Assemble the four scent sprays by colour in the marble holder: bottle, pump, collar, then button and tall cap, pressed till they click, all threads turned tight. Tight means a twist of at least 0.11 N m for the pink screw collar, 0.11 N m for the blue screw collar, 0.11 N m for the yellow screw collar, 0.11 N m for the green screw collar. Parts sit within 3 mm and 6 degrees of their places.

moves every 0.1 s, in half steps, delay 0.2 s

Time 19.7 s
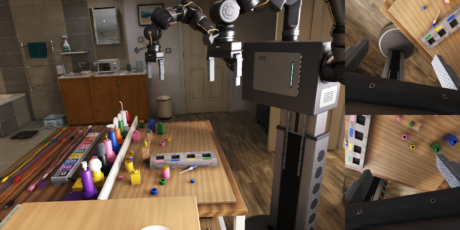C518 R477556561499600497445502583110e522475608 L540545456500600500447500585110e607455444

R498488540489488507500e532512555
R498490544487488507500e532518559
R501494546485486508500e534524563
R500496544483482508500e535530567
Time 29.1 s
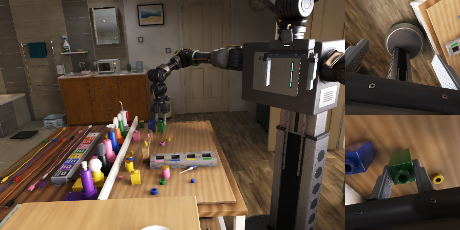C518 R478630602500600500594500467035e518537640 L580545428500600500428500570110e639464401

R562492393500488498500
R564496393500488498500
R564498393500488498500e440482428
R565498391498488498500e439484414
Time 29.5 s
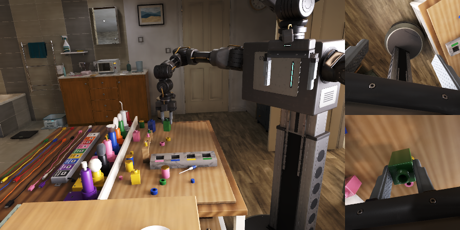C518 R488624584500600501597501474035e512535634 L581545427500600500428500570110e639464401

R563498391498490500500e438486400
R566498393500490500500e437488392
R564496393500488498500e441486375
R564498393500488498500e448492363
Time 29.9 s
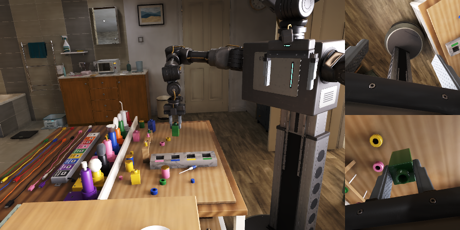C518 R499624566500600500598500481035e501532619 L581545427500600500428500570110e639465401

R562498395500488500500e456492360
R564496393498490500500e467492353
R564496393498488500500
R564498393500488498500
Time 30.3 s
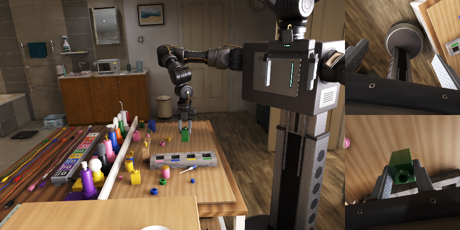C518 R512624544500600501599500489035e490531593 L581545427500600500428500570110e639465401

R562498395500488500500
R562502397500490500500
R552510416500492500500
R538516438e516514416
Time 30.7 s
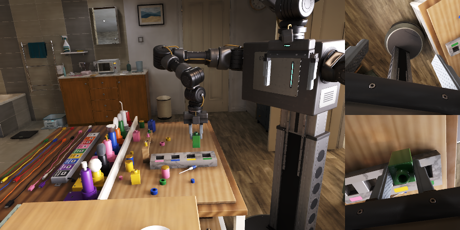C518 R523624526500600501600500496035e488530564 L581545427500600500428500570110e639464401

R521512466e510508455
R509506487498498500500e502500484
hold
hold
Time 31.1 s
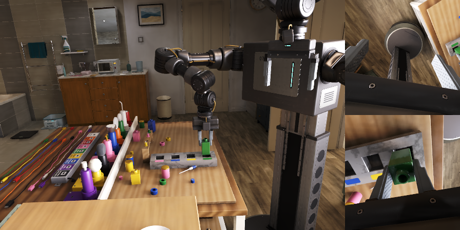C518 R532626510500600501600500500035e491532546 L581545427500600500428500570110e639464401

hold
R500516502
R502534504500502500500
R502542504
